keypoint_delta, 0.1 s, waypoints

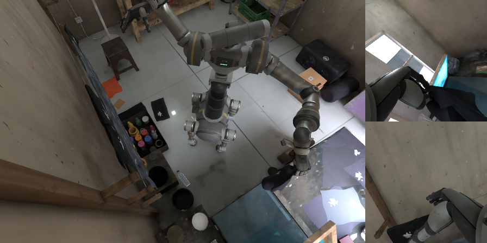R -201 548 670, -2 44 -90, -99 -16 -5, 81, tips 13 -10 103, 18 89 104, 3 90 105, -11 90 102, -24 88 86. L 535 1054 213, 8 94 -33, 6 32 94, 0, tips 15 -33 101, 18 -45 103, 3 -37 105, -11 -38 103, -23 -40 92. Camera 2253, -3 90 44, 100 3 0

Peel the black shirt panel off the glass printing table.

R500492499500500501500500501 L501491499498500501498501501t500496498i500503499m501504497r500500500
